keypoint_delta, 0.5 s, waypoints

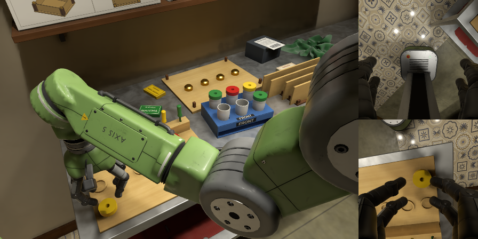R -195 472 336, 1 100 0, -94 2 -33, 37, tips 19 -26 147, 18 26 147, -18 26 146, -18 -27 147. L -200 335 68, 0 100 0, 39 0 92, 126, tips 18 74 147, 18 -74 147, -18 -74 147, -18 74 147. Base. Camera 554, -4 63 77, 100 6 0

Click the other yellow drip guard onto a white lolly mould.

R495552497492501498501499501t500501500i500499500m500499500r500501500 L500500500 B500500500
